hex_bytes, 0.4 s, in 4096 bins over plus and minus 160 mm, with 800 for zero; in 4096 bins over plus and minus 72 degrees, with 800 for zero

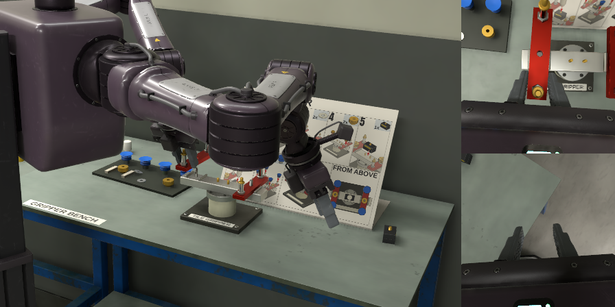R 200 533 1127, 42 91 8, 18 0 -98, 44. L -86 568 1481, 23 88 42, 87 0 -49, 29. Base. Camera 714, 1 35 94, 100 -3 0

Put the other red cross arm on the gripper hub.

7FF7F27FB8008008009937A682786781E7FC7D3FFF800800800
